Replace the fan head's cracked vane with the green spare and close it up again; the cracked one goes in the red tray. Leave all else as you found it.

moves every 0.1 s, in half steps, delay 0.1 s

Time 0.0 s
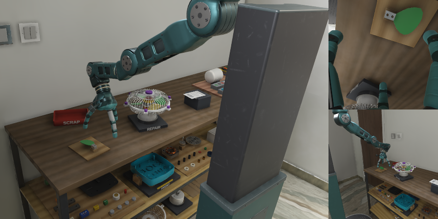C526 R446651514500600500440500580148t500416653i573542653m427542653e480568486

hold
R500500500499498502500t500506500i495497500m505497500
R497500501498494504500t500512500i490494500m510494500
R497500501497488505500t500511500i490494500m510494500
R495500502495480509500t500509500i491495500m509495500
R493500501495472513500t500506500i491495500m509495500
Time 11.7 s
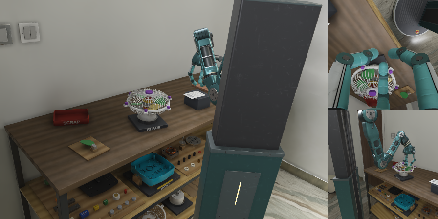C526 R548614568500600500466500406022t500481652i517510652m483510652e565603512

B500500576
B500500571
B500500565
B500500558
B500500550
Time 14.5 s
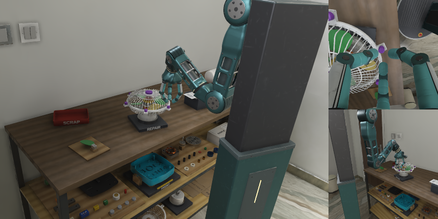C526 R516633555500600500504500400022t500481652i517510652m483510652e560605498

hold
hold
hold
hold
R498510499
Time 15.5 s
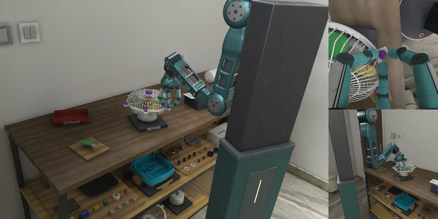C526 R515639555500600500504500400022t500481652i517510652m483510652e561607498

R500508500
R500506500
hold
R501506498
hold
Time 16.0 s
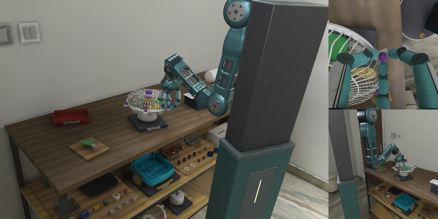C526 R515641555500600500504500400021t500481652i517510652m483510652e562607497

Rt500499501
hold
Rt500498501
hold
R501508498
R499510497
R499512497
Rt500497502
R501512498
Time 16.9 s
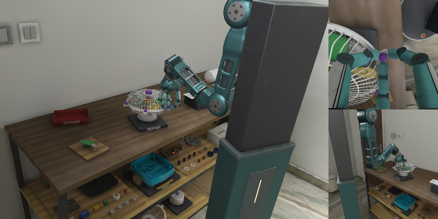C526 R515641555500600501504501400021t500482652i517510652m483510652e562607497

R501514498
Rt500496502
hold
Rt500495503m500500501
hold
Rt500499502i498499501m501499501
R499510497t500503501i497498500m504497500
R497508496t500504501i496498500m505497500
Rt500505500i495497500m505497500
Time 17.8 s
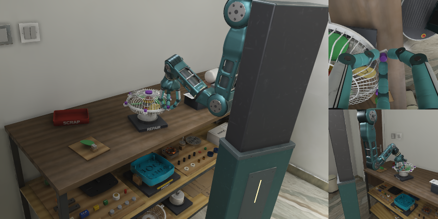C526 R515641555500600502504502400017t500484653i515509653m486508653e562607497

R497510496t500505500m501499500
Rt500505500i498499500m500500499
Rt500503498i494497496m507496496
R499512497t500511494i484491490m518490490
Rt500518489i475486483m526485483
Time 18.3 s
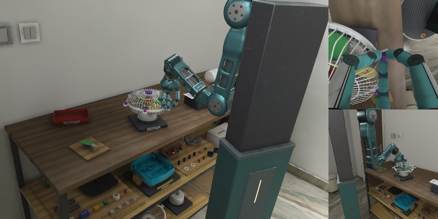C526 R514641555500600501504501400011t500488652i512507653m487507653e562607497

Rt500519489i474485481m528484480
hold
hold
R499506497
R499504497
R499500497
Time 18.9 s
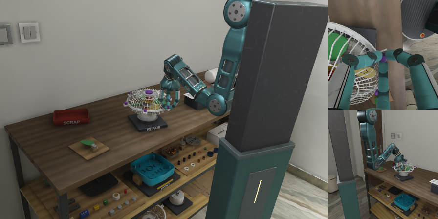C526 R514641555500600500504500400008t500489651i511507652m488507652e562607497

R499496497
R499494497
R501492498
hold
R501490498
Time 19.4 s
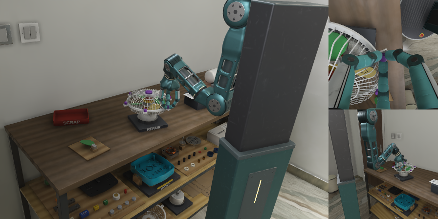C526 R514641555500600500505500400008t500489651i511506652m488507652e562607497

hold
hold
hold
R499488497
R499484497
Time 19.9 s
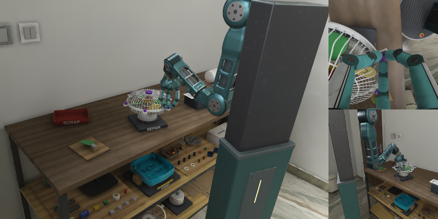C526 R514640555500600500504500400008t500489651i511506652m489507652e562607497

R501484498
R501492498
hold
hold
hold
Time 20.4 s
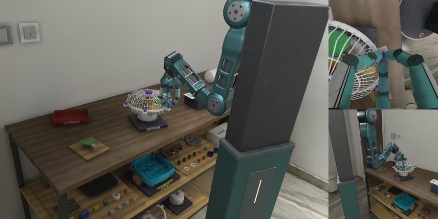C526 R514638554500600500504500400008t500489651i511506652m489507652e561607498

R500500500i475487482
R500498500i475487482
R500496500i475487482
R500492500i475487482
R500484500i475487482
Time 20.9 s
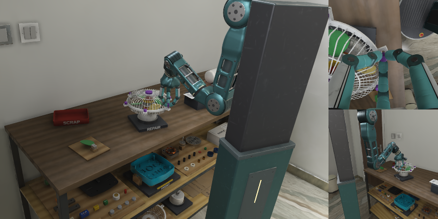C526 R514637554500600500504500400008t500489651i511506652m489507652e561607498

R503474504i474487482
R506464510500504500500i474487482
R516462522500512500500i474487482
R527470539500522500500i474487482
R539488556500530500500i474487482
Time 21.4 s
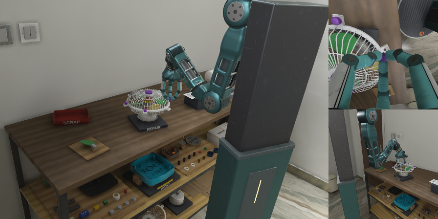C526 R517629558500600500498500400008t500489651i511506652m489507652e558607501

R550512570500536500500i474487482
R554532575500538500500i474487482
R554544575500538500500i474487482
R551554568500536500500i474487482
R544564563501534498500i474487482
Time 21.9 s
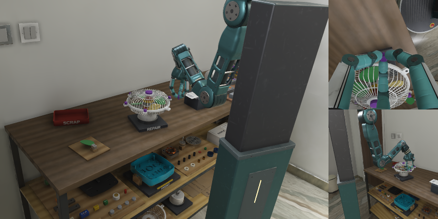C526 R529636577499600499466499406008t500489651i511506652m489507652e556605509

R538574553501528498500i474487482
R528584541503522499500i474487482
R519586528502516501500i474487482
R511584514502510501500i474487482
R505572507i474487482
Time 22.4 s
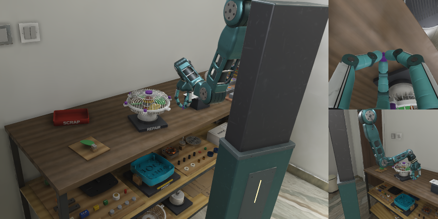C526 R537657588499600499447498416008t500489651i511506652m489507652e556604514

R501554503i474488482
R500536500i474488482
R500526500i474488482
R501518498i474488482
R500514500i474488482
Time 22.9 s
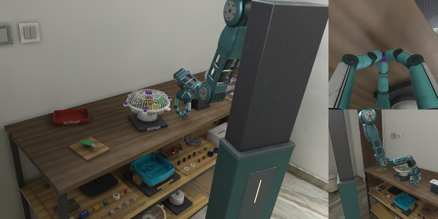C526 R538668589499600499446499416008t500489651i511506652m489507652e556604515

R498512499i474488482
R499508502i474488482
R500506500i474488482
Ri474488482
Ri474488482m527485480
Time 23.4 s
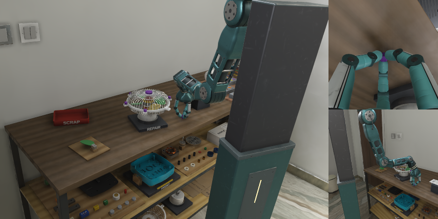C526 R538670589499600500446499416008t500489651i511506652m489507652e556604515

Ri474488482m527485480
Ri474488482m527485480
Ri474488482
Ri474488482
R499500502500500500500i474488482
Ri474488482
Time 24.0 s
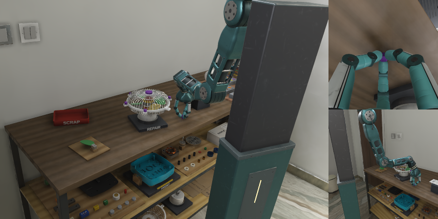C526 R538670589499600500446499416008t500489651i511506652m489507652e556604515

Ri474488482
Ri474488482
Ri474488482
R501502498t500513493i481491488m520489487
R501504498t500504498i494497497m506497497
R500506496498500499500t500499500i501500500m499500500
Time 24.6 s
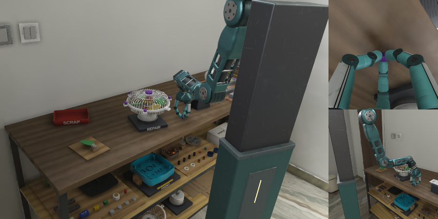C526 R538670589499600500446500416008t500489651i511506652m489507652e556604515

Rt500499500
Rt500498500i501501500m499501500
Rt500498500i502501500m498501500
Rt500496500i503502500m497502500
hold
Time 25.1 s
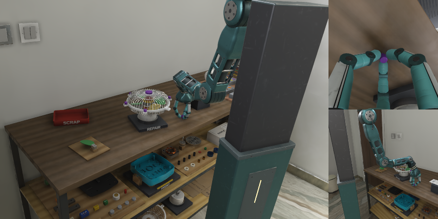C526 R538671589499600499446499416014t500485652i513508652m486508653e556604515

hold
Rt500498500
Rt500498501
Ri501501501
hold
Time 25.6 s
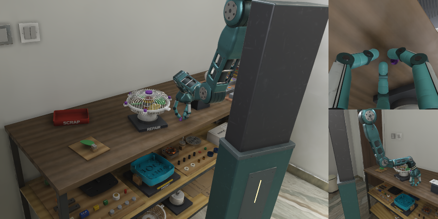C526 R538671589499600499446499416021t500481652i516509652m484509653e556604515

R500498500i501501500
hold
hold
hold
hold
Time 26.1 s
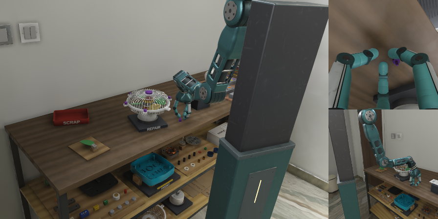C526 R538670589499600499446499416022t500481653i517510652m484509653e556604515

R500494500t500497500i503501500m497502500
R500488500
R500478500
R500470500
R500460500
R500450500500502500500
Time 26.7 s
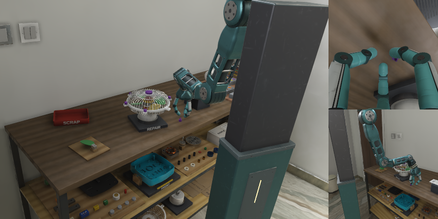C526 R538666589499600499446499416028t500478653i519511652m481511653e556604514

R496436494500512500500
R494426486500522500500
R489422474500540500500
R485426468498554499500
R486446470498548499500
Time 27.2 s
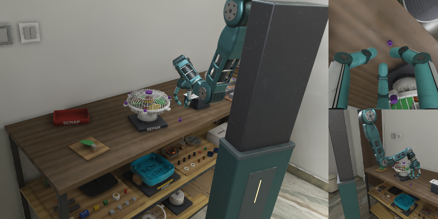C526 R537649586499600500433500426028t500478653i519511652m481511653e555604515

R490466479498534499500
R494484490498518499500
R499494497
hold
hold
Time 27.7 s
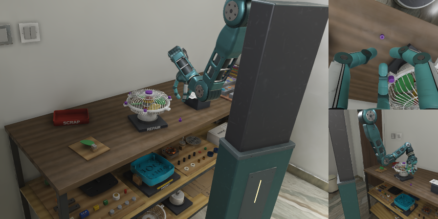C526 R534640581500600500415500447028t500478653i519511652m481511653e552603517

hold
R498508499
R498516499
R498530499
R500540500
